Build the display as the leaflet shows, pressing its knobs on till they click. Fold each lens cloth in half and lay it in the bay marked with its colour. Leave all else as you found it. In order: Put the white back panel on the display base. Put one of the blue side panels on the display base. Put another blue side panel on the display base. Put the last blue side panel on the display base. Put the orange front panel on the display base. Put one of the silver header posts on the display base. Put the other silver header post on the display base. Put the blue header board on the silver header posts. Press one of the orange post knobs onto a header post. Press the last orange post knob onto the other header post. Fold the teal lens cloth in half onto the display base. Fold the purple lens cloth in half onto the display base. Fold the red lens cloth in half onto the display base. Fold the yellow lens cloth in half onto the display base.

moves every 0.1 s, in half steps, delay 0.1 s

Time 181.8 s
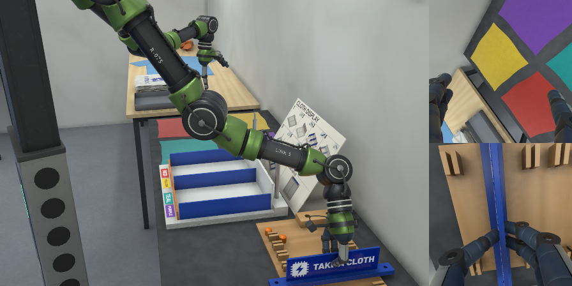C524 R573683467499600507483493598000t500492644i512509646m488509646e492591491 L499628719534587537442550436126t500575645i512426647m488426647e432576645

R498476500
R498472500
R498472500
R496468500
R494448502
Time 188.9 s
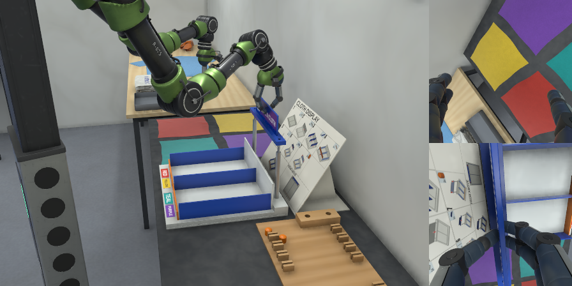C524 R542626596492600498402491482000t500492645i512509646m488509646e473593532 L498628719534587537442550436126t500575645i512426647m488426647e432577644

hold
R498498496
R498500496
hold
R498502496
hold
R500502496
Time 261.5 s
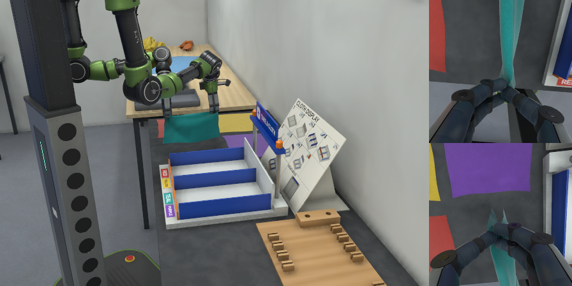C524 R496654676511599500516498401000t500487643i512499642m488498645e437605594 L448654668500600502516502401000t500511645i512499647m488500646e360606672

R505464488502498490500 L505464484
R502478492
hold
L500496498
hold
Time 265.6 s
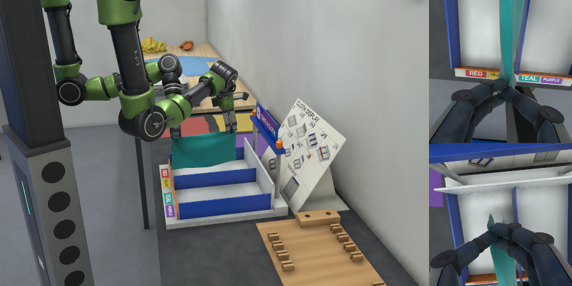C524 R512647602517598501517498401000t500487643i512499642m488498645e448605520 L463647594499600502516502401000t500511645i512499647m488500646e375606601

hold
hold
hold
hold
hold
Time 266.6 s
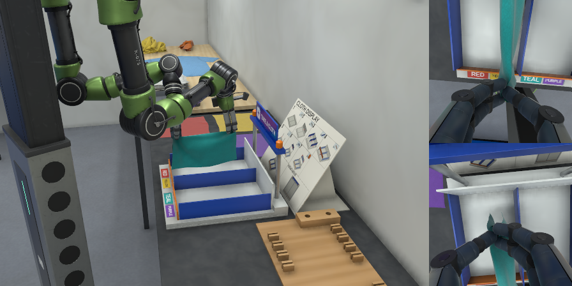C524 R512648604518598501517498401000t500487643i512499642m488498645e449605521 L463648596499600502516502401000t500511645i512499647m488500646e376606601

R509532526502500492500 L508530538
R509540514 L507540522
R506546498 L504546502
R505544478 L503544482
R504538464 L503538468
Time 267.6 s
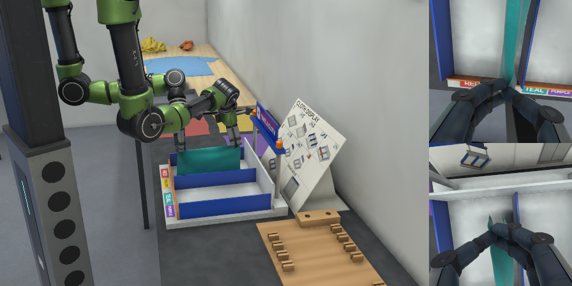C524 R516661600522597502517499401000t500487643i512499642m488498645e447605518 L466661594499600502517502401000t500511645i512499647m488500646e378606602

R506508450 L506508450
R506508450 L506508450
R508508450 L506508450
R508508452 L506510452
R506512454 L506512454
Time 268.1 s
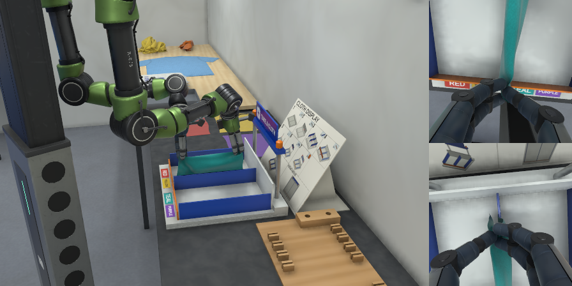C524 R518663590522597503517499401000t500487643i512499642m488498645e443606514 L468663584499600502517502401000t500511645i512499647m488500646e379606601

R504512460 L504514458
R505514466 L504514464
R503516468 L503514470
R503518470 L503516472
R503518472 L503518472
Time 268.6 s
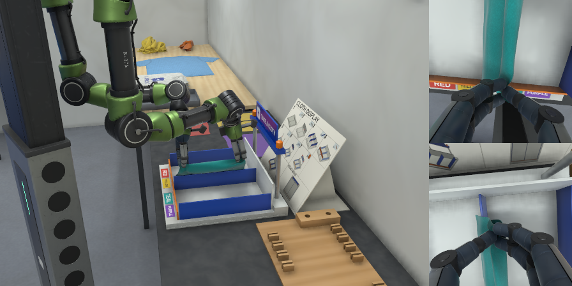C524 R519666581522597502517499401000t500487643i512499642m488498645e440606512 L470666576499600502517502401000t500511645i512499647m488500646e381605601

R503518474 L501520474
R503520474 L501522474
R503522476 L501522476
R501520476 L501520476
R501518478 L501518478
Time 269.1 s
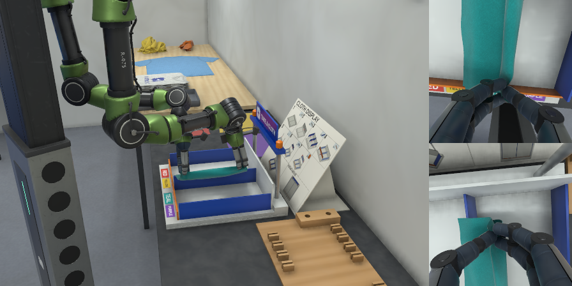C524 R520670576522597502517499401000t500487643i512499642m488498645e438605511 L471670570499600502517502401000t500511645i512499647m488500646e383605600

R499514482 L501514482
R499512486 L501510486
R500506492 L500506492
Lt500476487
hold
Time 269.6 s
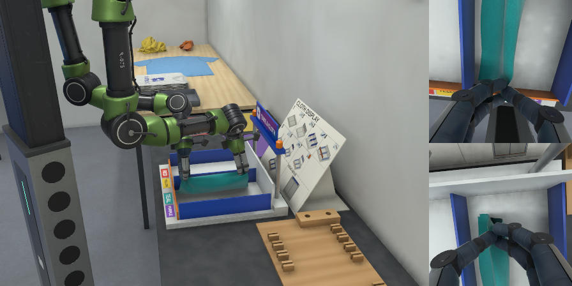C524 R521673572522597502517499401000t500487643i512499642m488498645e437605511 L471673567499600502517502401000t500511645i512499647m488500646e385605599

hold
R500502498498500498500 L498502496
R500504494 L500506492
R501510488496500498500 L501510486
R501514484 L501514482
R503518480496500498500 L501518480
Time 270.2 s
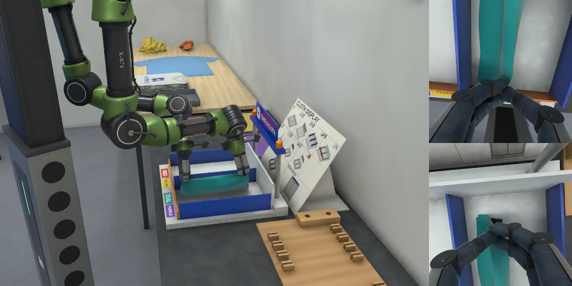C524 R521675571523597501517497401000t500487643i512499642m488498645e437605511 L472675565499600502517502401000t500511645i512499647m488500646e385605599

R503520478494500498500 L503520476
R505520478494500498500 L505520474498500498500
R505520478494500498500 L505520474
R505522478494500498500 L503522476
R503522480494500498500 L503524476
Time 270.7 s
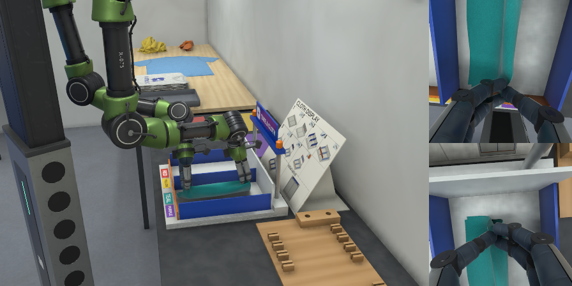C524 R522679566524597497517493402000t500487643i512499642m488498645e437605511 L473679560500600501517501401000t500511645i512499647m488500646e388605598

R501520482 L503522480
R501518484496500500500 L503520482
R501518486496500500500 L501518484
R501518486496500498500 L499518486
R501518488496500498500 L499518488
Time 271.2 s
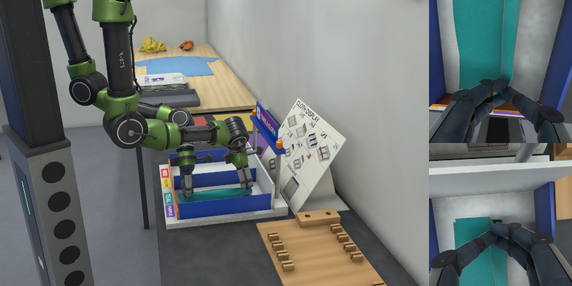C524 R523683563524597494517490402000t500487643i512499642m488498645e438605511 L474684556500600501517501401000t500511645i512499647m488500646e391604597

R501518488496500498500 L501518488
R501518488 L501520488
R501518488496500500500 L501520488
R502516490 L499518488
R500516490 L501516488
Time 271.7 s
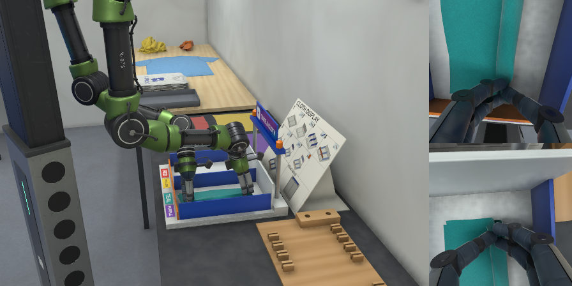C524 R524688560524597492517487402000t500487643i512499642m488498645e439605512 L475688554500600501517501401000t500511645i512499647m488500646e394604595

R500512492498500498500 L500512490
R500508494 L500510494
L498506496
R498502498
hold
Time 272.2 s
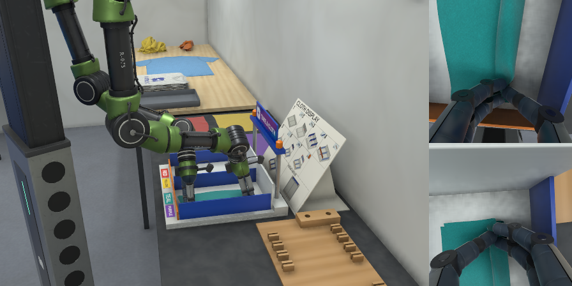C524 R524690559525596491517486402000t500487643i512499642m488498645e439605512 L475690552500600501517501401000t500511645i512499647m488500646e396603594

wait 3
Rt500515493i500496498m500488493 Lt500479488i500516490m500515491
Rt500505498i500507502m500502498 Lt500491495i500501496m500500497
Rt500494502i500519504m500518501 Lt500507500i500485500m500485500
Rt500490503i500522505m500518501 Lt500512501i500483500m500480501
Rt500488503i500519503m500523502 L498500500t500515502i500479501m500478501
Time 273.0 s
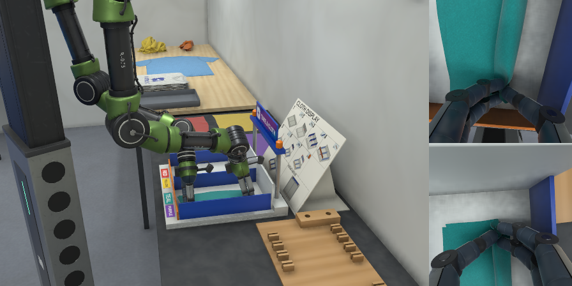C524 R524690558525596490517486402004t500486643i512509644m488505645e439606512 L475690552500600501517501401001t500511644i512493646m488494646e396603594

Rt500493502i500510502m500513502 Lt500509501i500487501m500487501
Rm500507501 Li500494500m500494500
Ri500501500 Li500499500m500499500
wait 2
R498494500t500501500 L498494500
R498488500 L498488500
R496480502 L496480502
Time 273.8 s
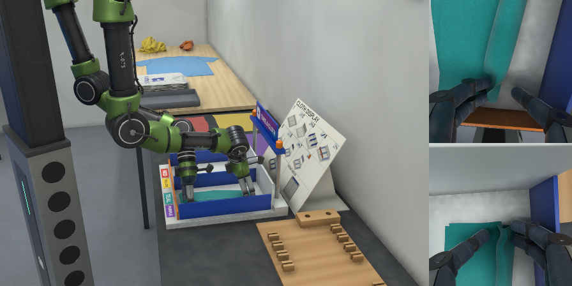C524 R524690559525596490517486402028t500477646i512522647m488522647e439606512 L475690552500600501517501401028t500523646i512478646m488478647e396603594

R494472502 L496472502
R494466502 L498466502
R494462502 L498462502
R494462502 L498464502
R494466502 L498466502
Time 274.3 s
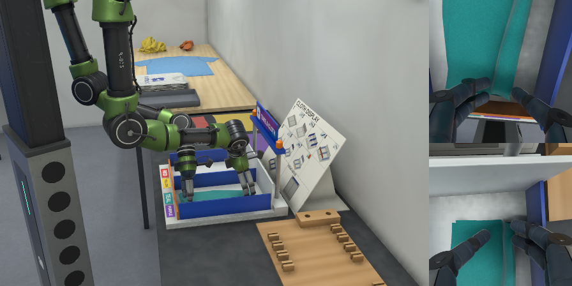C524 R524684559525596491517486402027t500477646i512522647m488522647e437605511 L475685552500600501517501401028t500523646i512478646m488478647e394604595

R494472502 L498472500
R496478502 L498478500
L496486500
R498492500
hold
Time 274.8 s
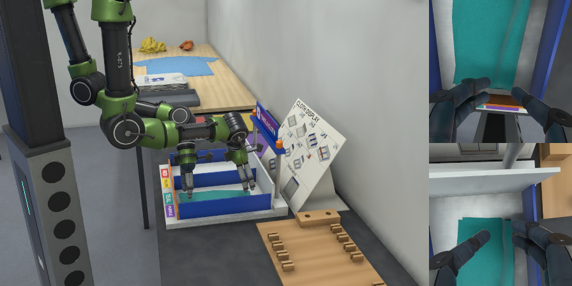C524 R523679559525596491517486402027t500477646i512522647m488522647e436605511 L475679552500600501517501401028t500523646i512478646m488478647e392604596

hold
hold
R496500502498500500500t500509500i500492500m500492500 L494492506
R494502502496502500500t500503499i500498499m500498499 L491484514
R494506504494502500500t500511497i500492498m500492498 L485472525
R492508504492500502500t500505500i500495500m500495500 L481464535
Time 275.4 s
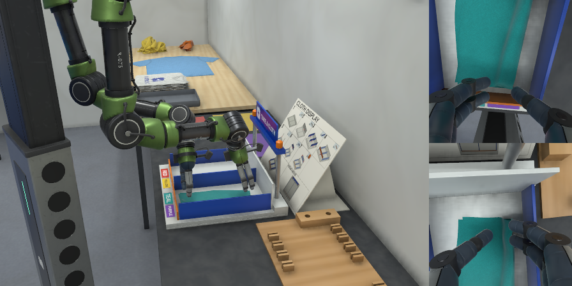C524 R523679559525596490517485402019t500482646i512518647m488518647e436605511 L474678553500600501517501401028t500523646i512478646m488478647e391604596

R490510506490500502500t500503501i500497501m500497501 L478456541
R490510506488500503500t500502501i500498501m500497501 L476450547
R490510506486502501500i500496500m500496500 L472446549502500502500
R490512504486502501500t500509497i500493498m500493498 L472446549
R488512505488502503500t500501500i500497500m500498500 L474448547
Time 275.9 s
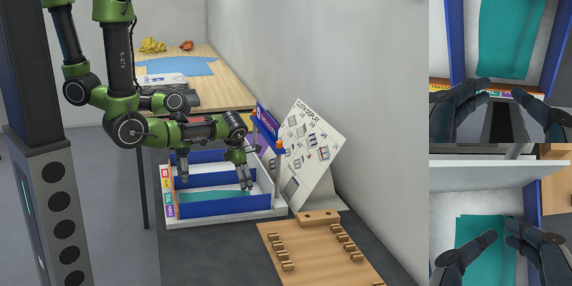C524 R522681560523596482516478404009t500487645i512514646m488513647e438605511 L470669562500600501517501401028t500523646i512478646m488478647e384605599

R490510504490500502500t500505498i500497499m500496499 L478454543
R492508504492500502500t500497502i500501501m500501501 L481462535
R494506504494500500500t500497501 L485470527
R496502502496500500500 L489482517
R496500500 L494490508500502500500
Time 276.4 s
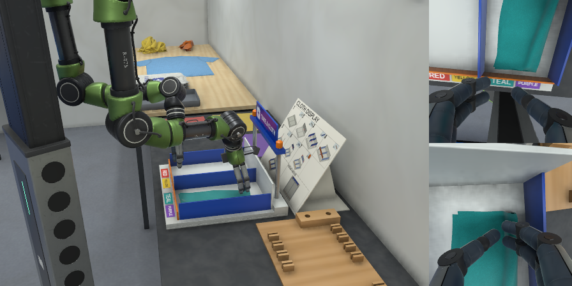C524 R520684561522594475516471406003t500490645i512510646m488509646e440606512 L466660570500600501517501401028t500523646i512478646m488478647e378606601

Rm500501500
L498498498
hold
hold
R498500498
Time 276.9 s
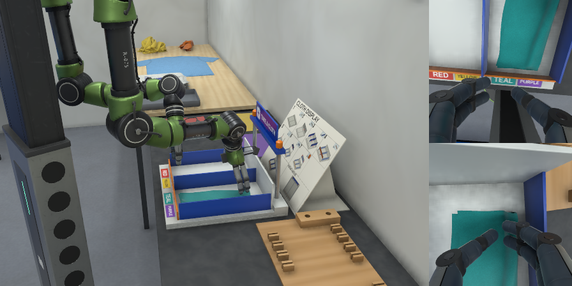C524 R520684561522594474516471406005t500488645i512511646m488511646e441606512 L466659571500600501516501401028t500523646i512478646m488478647e378606601

R498502496498500500500 L498500500
R500506494496500500500
R500508490494500498500
R499510488494500498500
R499510488494500498500
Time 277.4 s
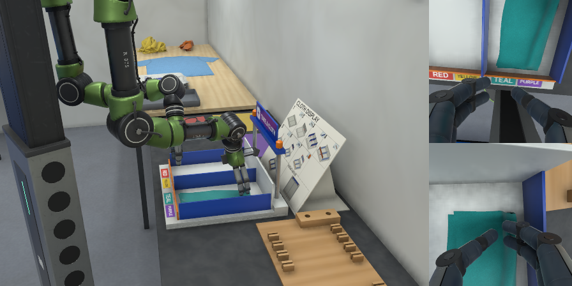C524 R520685560522593472516468406005t500488645i512511646m488511646e441606513 L466659571500600501516501401028t500523646i512478646m488478647e378606601

R499510486494500498500
R501510486494500498500
R501512486
R501512486496500500500
R501512486
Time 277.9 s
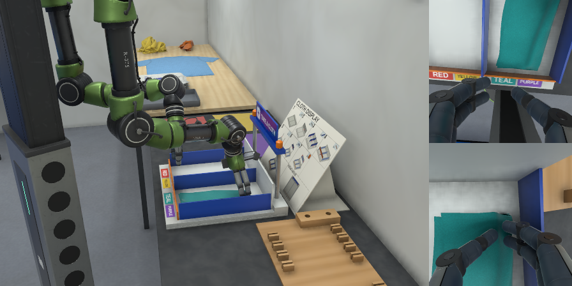C524 R521688557523592469516465408005t500488645i512511646m488511646e441606513 L466659571500600501516501401028t500523646i512478646m488478647e378606601

R501510486
R501510486
R499510486
R499508488
R498506492
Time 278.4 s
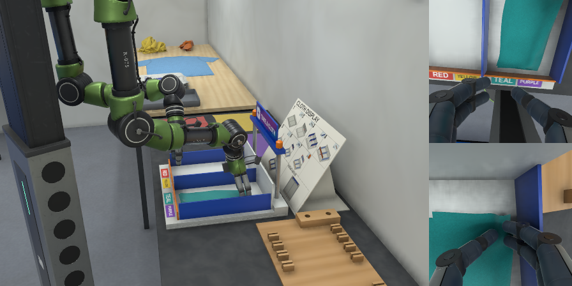C524 R521690554523592468516464408005t500488645i512511646m488511646e441606513 L466659571500600501516501401028t500523646i512478646m488478647e378606601

hold
hold
R498500498
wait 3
R498494500t500495501i500505500m500505500 L496498506t500504500i500496500m500496500
R496486502t500484500i500513500m500513500 L495496512t500506500i500493500m500494500
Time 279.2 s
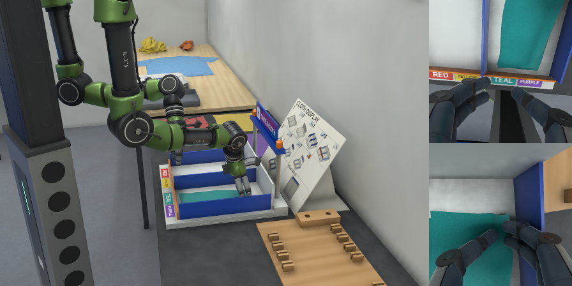C524 R521691553523592468516464408005t500488645i512511646m488511646e441606513 L466659571500600501516501401029t500523646i512478646m488478647e378606601

R494476504t500477500i500517500m500517500 L491494520i500494500
R492468506t500484500 L489492528
R490462508t500494500 L487492533
R489458513502500500500t500501500 L487492531
R487456525506500500500 L487492531
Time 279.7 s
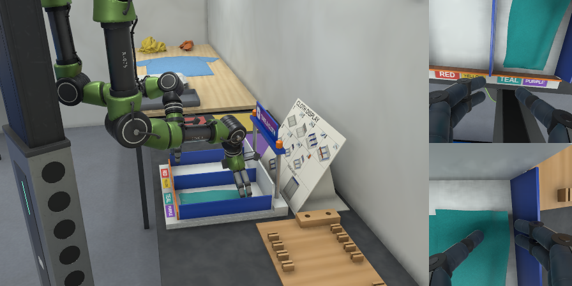C524 R520685555523592468516464408041t500469646i512528647m488527647e440606512 L464658576500600501516501401040t500529646i512472646m488472647e376606601

R487454535510500500500 L489492528
R486452551514500499500 L491494524
R485448561516500499500 L493496520
R483446569518500501500 L493496518
R481446571520500501500 L493494518
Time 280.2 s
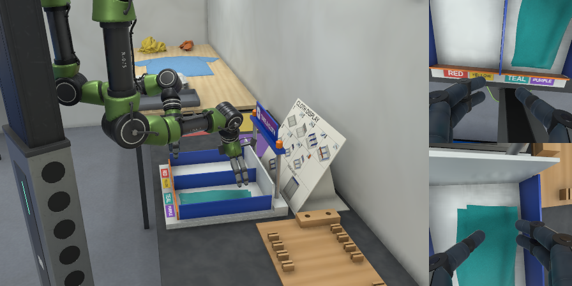C524 R518675564523594476516472405041t500470646i512528647m488528647e438605511 L463657581500600501516501401040t500529646i512472646m488472647e374606601

R481446571522498501500 L493494516
R481446571522498501500 L493496516
R483444571522500501500 L493496516
R483444571522500499500 L493496516
R483448567520500499500 L493496514
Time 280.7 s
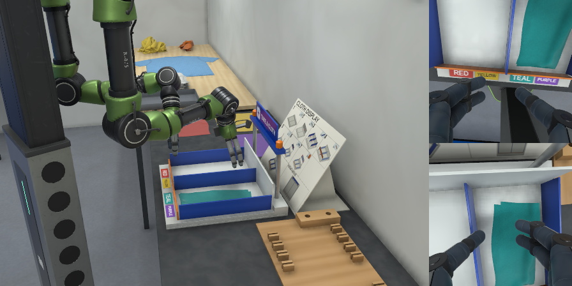C524 R514664579523597490516486402041t500470646i512528647m488528647e439605511 L461656585500600501516501401040t500529646i512472646m488472647e373606601

R485454561518498501500 L495496514
R488462551514498501500 L495496512
R490470538512500501500 L496496508
R493482522508500500500 L496498504
hold
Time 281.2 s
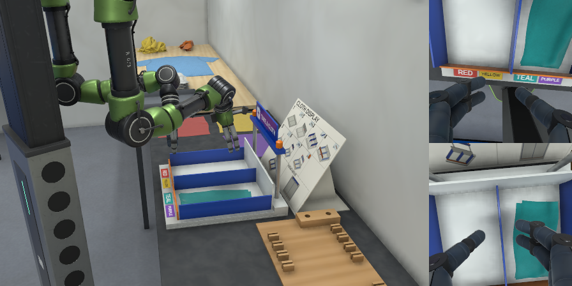C524 R512656591522597501517497401041t500470646i512528647m488528647e441606512 L461655588500600501516501401040t500529646i512472646m488472647e372606601

hold
hold
R502508490498500500500
R505518480496500500500
R508530464492500500500
R512540451490500500500
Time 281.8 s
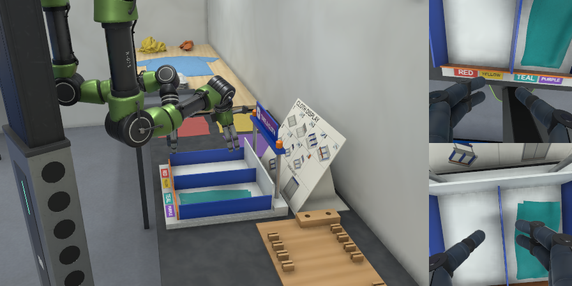C524 R512657590523597501517497401041t500470646i512528647m488528647e441606512 L461655588500600501516501401040t500529646i512472646m488472647e372606601

R517550441488500501500
R521558433488500501500
R523562429486502501500
R521562429486502501500
R521562429484500501500
